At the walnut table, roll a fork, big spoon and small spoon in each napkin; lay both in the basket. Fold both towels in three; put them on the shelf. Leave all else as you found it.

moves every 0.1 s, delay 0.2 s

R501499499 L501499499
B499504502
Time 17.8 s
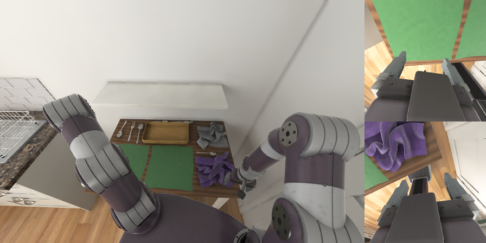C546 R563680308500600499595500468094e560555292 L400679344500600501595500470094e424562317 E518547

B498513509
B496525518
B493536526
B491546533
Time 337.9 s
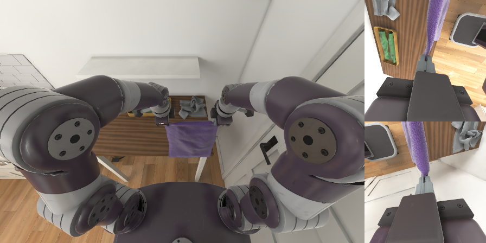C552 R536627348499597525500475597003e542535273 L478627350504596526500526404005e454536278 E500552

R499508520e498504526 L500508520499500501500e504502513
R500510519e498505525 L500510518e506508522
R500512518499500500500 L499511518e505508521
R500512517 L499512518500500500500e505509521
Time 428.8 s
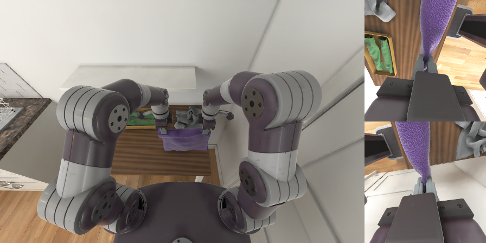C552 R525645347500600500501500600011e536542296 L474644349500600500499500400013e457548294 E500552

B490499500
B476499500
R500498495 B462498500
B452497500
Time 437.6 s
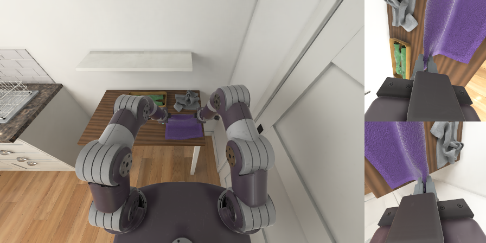C552 R523679401491579561500439579010e533573329 L470678403509579561500561421013e458578323 E500552

R500507507504500500500 L500507507504501500500
R500504504503500500500 L500504504503500500500
R500501502 L501502501
hold
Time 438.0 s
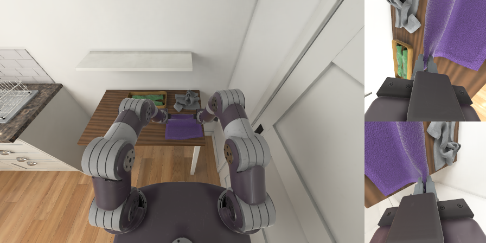C552 R523684405491575566501434575010e533580332 L470682407510575566499566425013e458584326 E500552

hold
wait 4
R500501500501500500500 L500501500501500500500
R500504502502500500500 L500503500502500500500
R500508503504499500500 L500506501503500500500
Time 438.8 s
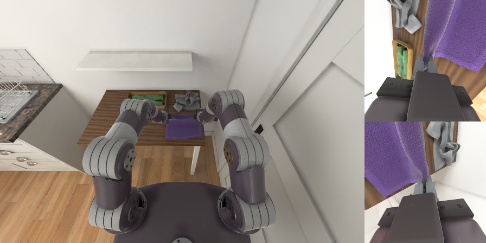C552 R523684406490574566501433575010e533581332 L470683408510574566500567426013e458585327 E500552

R501511504505499500500 L500509500504500500500
R501512502506500500500 L500511498506501500500
R500513498506500500500 L500512495506501499500
R500512493506499500500 L500512490506500499500
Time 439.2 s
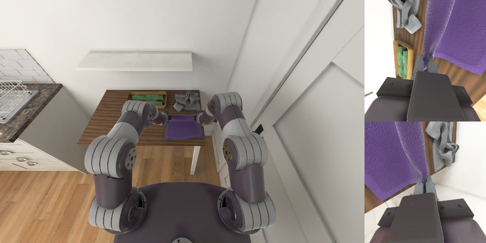C552 R523688407490571570500430572009e533585334 L470686408510571569500570428012e458589327 E500552

R500511489506499501500 L500511487506500499500
R500511486506499501500 L500512485506501500500
R500511485506499500500 L501512485506501500500
R500511486506500500500 L501512485506501499500
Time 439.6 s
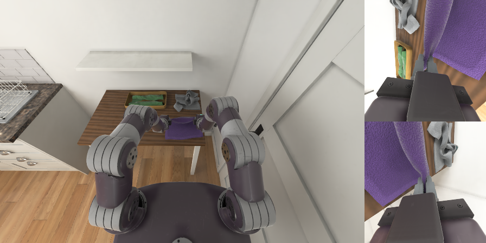C552 R523694405489564576500424564009e533593336 L470692404512564576500577436012e459595327 E500552

R500511486506500501500 L500512485506501499500
R499511485506499501500 L499511485506501499505
R499510485506499501500 L500510484505501499500
R500509484506499501500 L500509483505500499500
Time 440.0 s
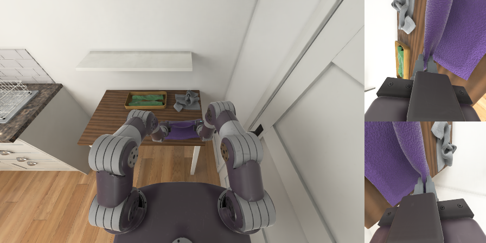C552 R523699399488558581500419559009e533598336 L470697399513558581500581442012e459600327 E500552

R500508484506499500500 L500508483506500500500
R500507484506499500500 L500507482506501500500
R500507483505499501500 L500507482505501499500
R500505484504499501500 L500506483504501499500
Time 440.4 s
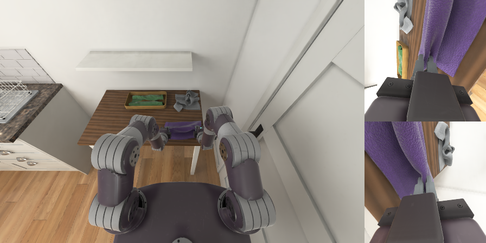C552 R523703393486551585500414551009e532605336 L470702392514551585500586449012e459606325 E500552

R500505486504500500500 L500505485504501500500
R500504489503500500500 L500503489503501500500
R500502493503500500500 L500502492502500500500
L500501496501500500500
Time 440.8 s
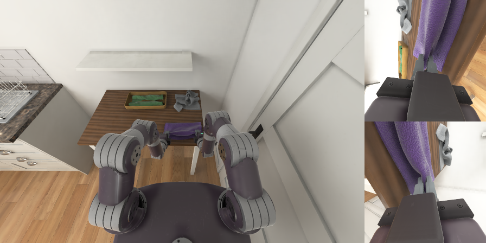C552 R523706386485545588500411546009e531611335 L470705385516545588500589455012e459611324 E500552

R500500498500500500505
hold
hold
hold
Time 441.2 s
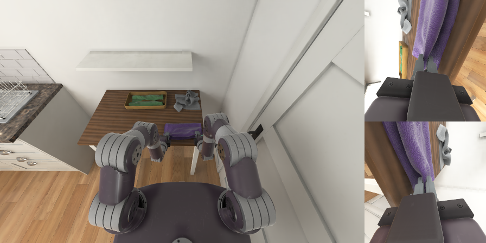C552 R523707385485543589500410544009e531613335 L470705384516543589500590456012e459612323 E500552

hold
R501500500 L500500500
R501501502 L500501501
R500503504 L500503503
R500504505501500501500 L501504505
R500503504 L501503504
R500502502 L500501502
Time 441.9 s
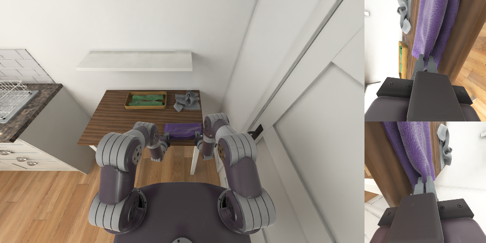C552 R523708386485543589500410544009e532614335 L470706385516543589500590456012e459613324 E500552

R500500501 L500500500
hold
hold
hold
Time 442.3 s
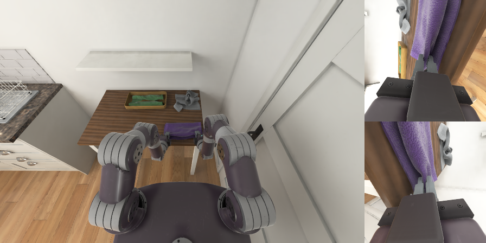C552 R523709387485543589501410543009e532615335 L471708386516543589500590456012e459615324 E500552

L500500499
R500500499 L500501499
R500501499 L500501499
L500501499
R500500499 L500501499
R500501499 L500501499
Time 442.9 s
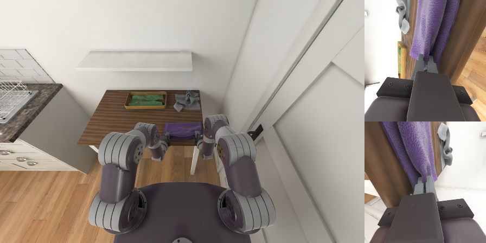C552 R523710387485543589500410543009e532616335 L471708386516543589500590456012e460615324 E500552

L500502499
R500500499
R500501496 L500501496
R500501493 L500501494
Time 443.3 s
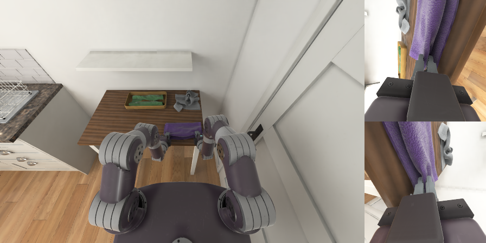C552 R523710388485543589500410543009e532616336 L471709386516543589500590457012e460616325 E500552

R500501491 L500501492
R500501490 L500501491
R500501490 L500501491
R500501490 L499501491
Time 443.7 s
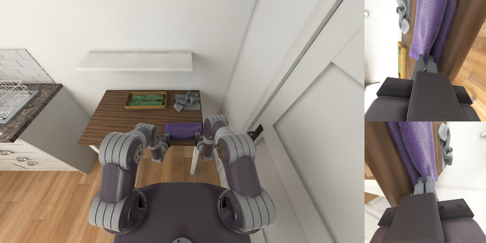C552 R523710386485542589500410543009e532617335 L471709385516543589500590457012e460616324 E500552

R500501490 L499502492
R500501490 L500502492
R500501490 L500501491
R501501490 L500501491
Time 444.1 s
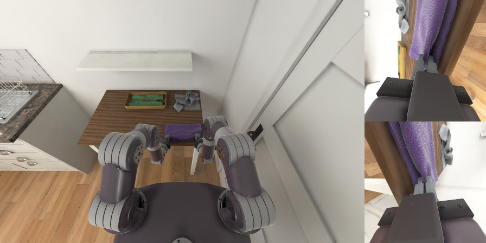C552 R523710382485542589500410543009e531617335 L470709382516542589500590457012e460616323 E500552

R501501490 L500502491
R500501490 L500501491
R500501490 L500501491
R500500490 L500502492
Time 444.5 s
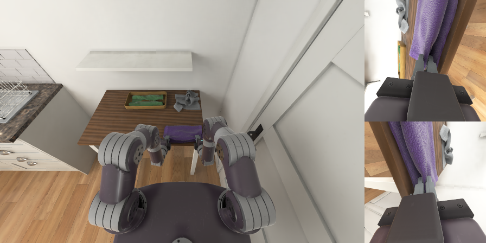C552 R523710379485542589500410543009e531618334 L471709379516542589500590457012e460616323 E500552

R500501490 L500502492
R500501490 L500501491
R500501490 L500501491
R500501490 L499502491
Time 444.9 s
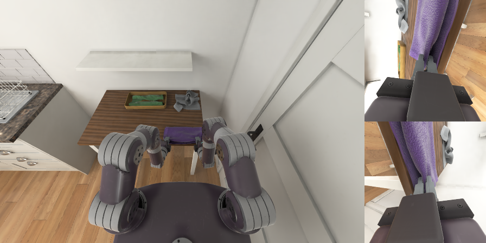C552 R523710375485542589500410543009e530618333 L471709376516542589500590457012e461616322 E500552

R500501490 L499501491
R500501490 L500501492
L500501494
hold
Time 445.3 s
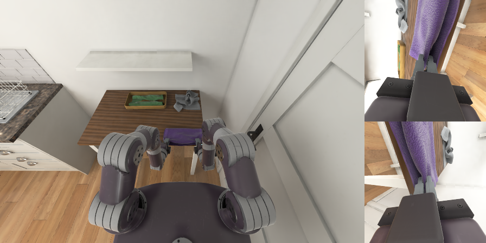C552 R523710372485542589500410543009e529618333 L470709373516543589499590457012e461616321 E500552

R501501498
hold
R501500497
R500499495499500500500 L500500496499500499500
R500497493499499500500 L500498494500501499500
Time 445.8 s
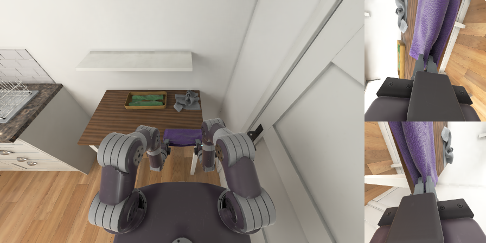C552 R523710371485542589500409543009e529619333 L470709372516543589499590457012e461616321 E500552

R500496492500498501500 L500497493500501499500
R500496493 L500496493500501499500
R500497495 L500497495500501499500
R500498498
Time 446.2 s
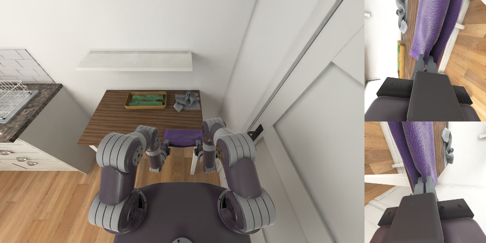C552 R523709368483543589500410543009e530618332 L470708370517543589500590457012e461615320 E500552

hold
L500499500
hold
hold
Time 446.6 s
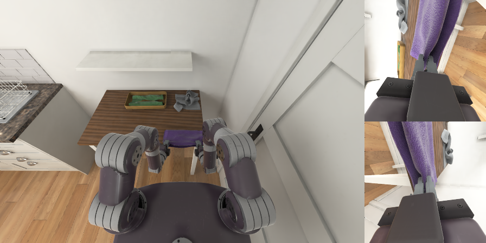C552 R523709367483543589500410543009e530617332 L470708369519542589501590457012e460615320 E500552

R500498499500500500510 L500498499501500500507
R500496500501500500522 L500496500501500500519
R500495500 L500494500
R500494500501499500503 L500493499501500501503
R500495496 L500495495
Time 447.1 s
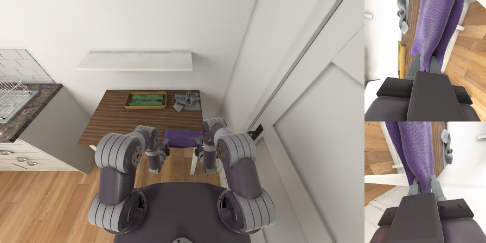C552 R523708367483542589500410543031e530617332 L470706370519542589500591458031e460614320 E500552

R500497491501499501503 L500497491501501500503
R500499488 L500499489
R500500488501500500500 L500499488501501500500
R500500488502500500500 L500499488
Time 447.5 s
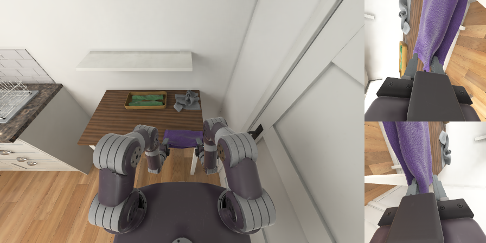C552 R523706366482541589500409542037e530616332 L470705368519541589500591458037e460613320 E500552

R500500488502499500504 L500500488501501499504
R500500488 L500500488
R500499489 L500500488501500500500
R500499489501499501500 L500499489502500500500
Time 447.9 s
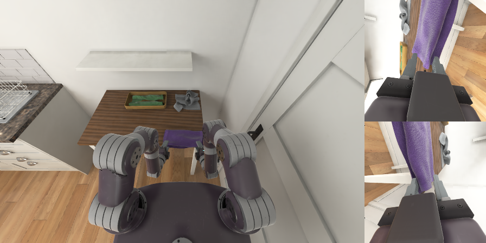C552 R523707361481539590500408540041e530619331 L470705363520540589500591459041e460614319 E500552

R500500490501499501503 L500499490501501500503
R501500493 L500499493
R500500495 L500500495
hold
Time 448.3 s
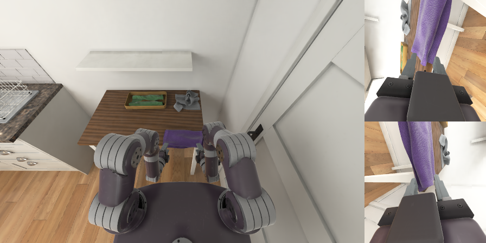C552 R523707357480538590500408539044e530621330 L470705359521539590499592461044e461615317 E500552

hold
R500499499
hold
R500499499500500500503 L500499499501500499503
R500501499 L501500499
R500502499501500500505 L503502499500501500505
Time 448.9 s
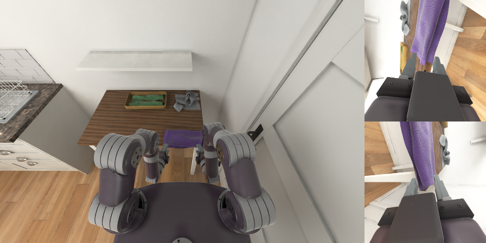C552 R523707355480538590500408539044e530621329 L470705358521539590499592461044e461616317 E500552

R499504499 L505504499500501500500
R498506499500500500508 L507506498500501499507
R498508498 L508508497500502499500
R499508499500500500503 L509508498500503499504
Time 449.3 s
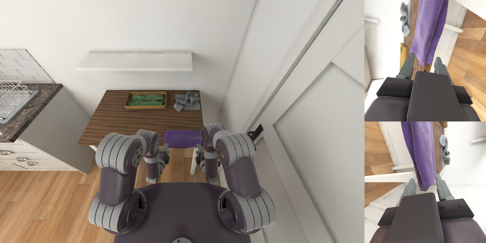C552 R523708355480538590500408538052e529623329 L471706358522538590500592461052e462617317 E500552

R499507502 L508507501500502499500
R499505505 L506505505
R500502508 L504502509
R500501511 L502501511
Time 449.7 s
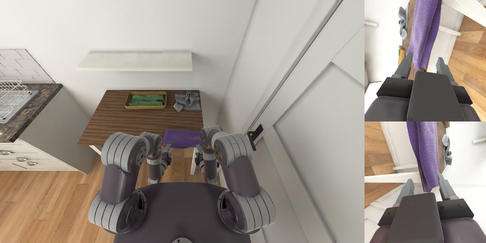C552 R522712356480538590500408539063e528626329 L475710357525537589500592461063e464621316 E500552

R500500512 L501500512
R500499512500501499500 L501499513
R500499513 L501500512500499500500
R500499512500501500497 L501499511500499500497
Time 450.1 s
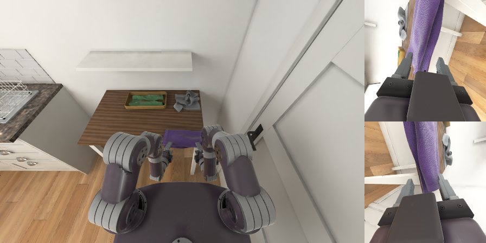C552 R522713360480538590500408539063e530626330 L476711362525537589500592461063e464621318 E500552

R500496508 L501496508
R500492504500500500495 L501493505
R500490501 L501491501500500500495
R500490498500500500497 L500489498
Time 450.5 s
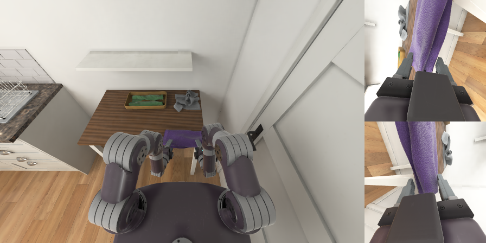C552 R522712366481538591500408539060e530624331 L477711367525537589501592461060e464621319 E500552

R500492498 L500491498500500500497
R500494498 L500494499
hold
R500498500
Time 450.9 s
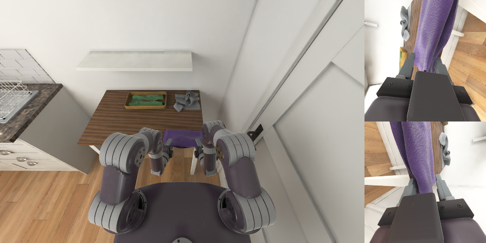C552 R522709366481538590500408539052e530620331 L477707368525538589500592461052e464617319 E500552

hold
hold
R500498499 L500498499
R499496499500500500497 L500496499501500501497
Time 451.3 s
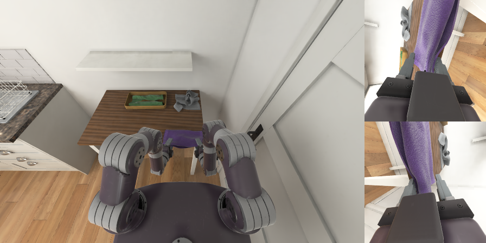C552 R522708366481538590500408539052e530620331 L477706368525538589501592461052e464616319 E500552

R499495499 L500495499
R500494499500500500496 L500494500500500500497
R500495500 L500494503
R500496501 L500495505
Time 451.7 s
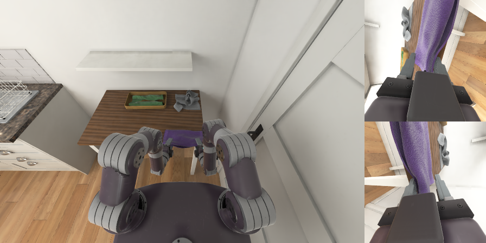C552 R522706366481538590500408539047e529618331 L477705368524537589500592462046e464615319 E500552

R500497502 L500498506500499501500
R500499503500500499497 L500499506
R500500502 L500499505
R500499501 L500499503500500500497
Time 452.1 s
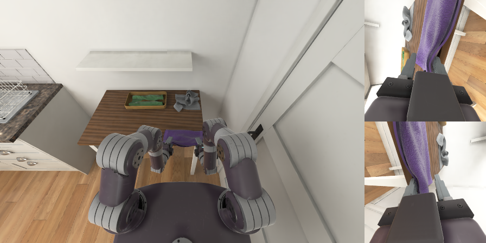C552 R522705367481538590500408539044e530617331 L477704370524538590499592461046e464613319 E500552

hold
hold
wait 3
R500500499500500500497 L500500499501500500497
R500501499500500500493 L500501499501500500493
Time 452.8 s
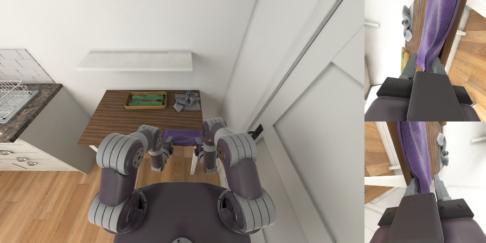C552 R522705367481539590500408539044e530616331 L477704371524538589499592461043e464613320 E500552

R500502498501500501493 L500501499500500500493
R500502498501500501493 L500502498500500500493
R500503498500500500493 L499503498500500500493
R500503497500500500493 L499503498500500500493
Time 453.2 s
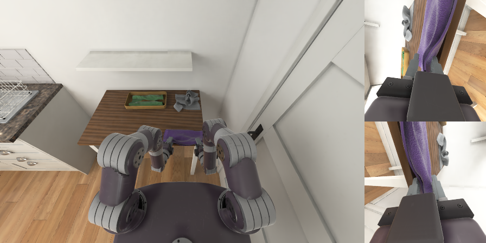C552 R522706367481538591500408539029e530618331 L477704371524538590499592462029e464614320 E500552

R500503497500500500493 L500503498500500499493
R500504497500500500493 L500504497500500499493
R500503498500500500493 L500503497500500500493
R500502498500500500493 L500502498500500500494
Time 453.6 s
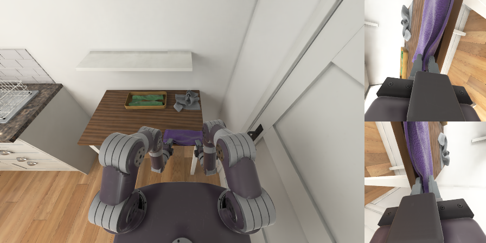C552 R522708366481538591500408539016e530619331 L477706371524537590500592461015e464616320 E500552

R500502498 L500502498500500500496
R500501498500500500495 L500501499500500500497
L500500499
L500499499500500500497
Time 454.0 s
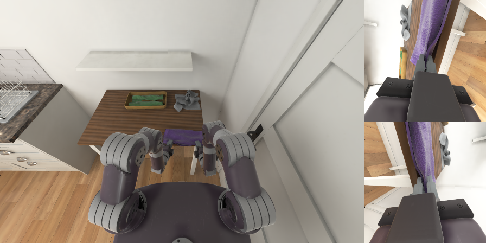C552 R522709366481538591500408539012e530621331 L477708370524537590500592461007e464618320 E500552

hold
R500499499500500500496
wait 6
R500498499 L500498499
R500495500 L500495499
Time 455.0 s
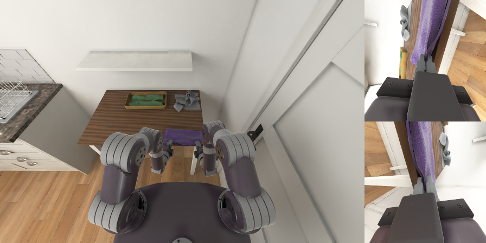C552 R522709366481538590500408539011e530621331 L477708370524537590500592462007e464618320 E500552

R500492500 L500492499
R500489500 L500490499499500500500
R500487501500501500500 L500488499
R500486501499501500500 L500486499499500500500
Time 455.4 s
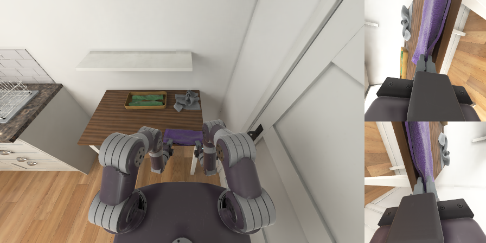C552 R522707366481538590500408539011e530619331 L477705370524538590500592461007e464616319 E500552

R500485501 L500485499
R500485500 L500486499499501500500
R500486500500500500500 L500487499
R500488501 L500489500
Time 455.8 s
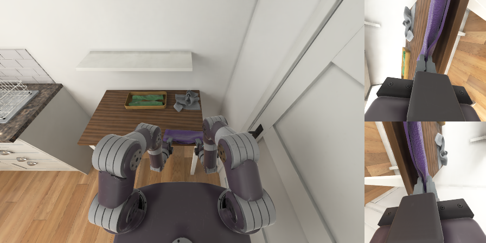C552 R522701367482539590501408540011e529613331 L477700370524539589500592460007e464610319 E500552

R500491501 L500492500
R500494500 L500494500
L500496499
hold
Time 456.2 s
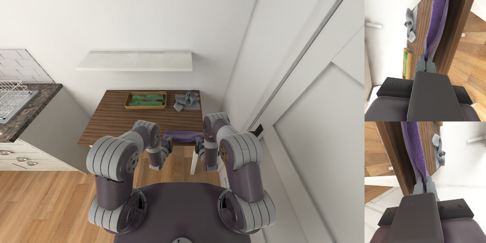C552 R522697367482539590501408540011e530607331 L477696370525539589500591459007e463604319 E500552

hold
hold
R500495500499500500500 L500496500499500500500
R500491501 L500492501
R500486503499500500500 L500486502499499500500
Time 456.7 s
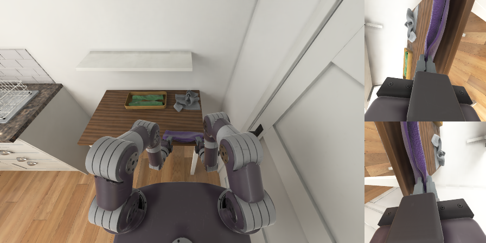C552 R522696367482540590501409540011e530607331 L477695370525540588500591459007e463604319 E500552

R500481504499501500500 L500482503498499500500
R501478505498501499500 L500478504498499501500
R501475506 L499476505498499501500
R500474506498500500500 L500475505
